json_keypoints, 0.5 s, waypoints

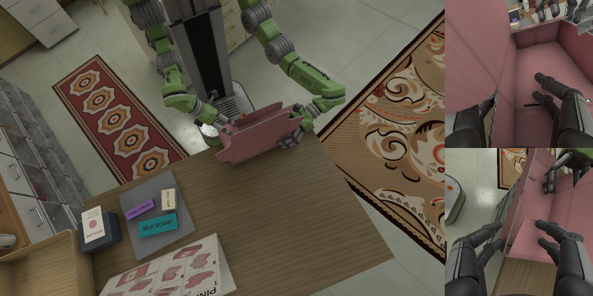R 537 -89 960, 26 51 -82, 83 31 46, 55, tips 19 -36 147, 18 36 147, -18 43 147, -18 -37 147. L 657 81 918, 12 -91 -41, -96 -1 -27, 52, tips 18 34 147, 18 -34 146, -18 -34 147, -18 33 146. Base. Camera 966 -162 1771, -39 3 -92, 37 92 -13
{"right": {"points": [506.3, -150.9, 1058.6, 506.1, -101.1, 943.0, 568.8, -77.6, 977.7], "thumb": [18.7, -35.8, 146.5], "index": [18.4, 35.7, 146.8], "middle": [-18.4, 43.0, 146.8], "ring": [-18.4, -36.7, 146.8]}, "left": {"points": [642.2, 189.3, 966.5, 622.4, 80.4, 908.0, 691.2, 80.9, 927.4], "thumb": [18.4, 33.6, 146.6], "index": [18.4, -33.9, 146.1], "middle": [-18.4, -34.0, 146.7], "ring": [-18.4, 33.3, 146.1]}, "base": [0.0, 0.0, 0.000]}

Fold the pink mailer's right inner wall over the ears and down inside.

{"right": {"points": [509.6, -112.4, 1048.3, 498.6, -108.4, 921.5, 570.7, -69.6, 945.1], "thumb": [18.7, -38.9, 146.5], "index": [18.4, 39.6, 146.7], "middle": [-18.4, 36.8, 146.8], "ring": [-18.4, -39.0, 146.8]}, "left": {"points": [639.9, 188.1, 944.8, 620.5, 80.4, 884.3, 687.7, 80.1, 903.8], "thumb": [18.3, 32.0, 146.6], "index": [18.4, -32.6, 146.9], "middle": [-18.4, -33.6, 146.8], "ring": [-18.4, 64.2, 146.1]}, "base": [-0.7, 0.0, 0.000]}
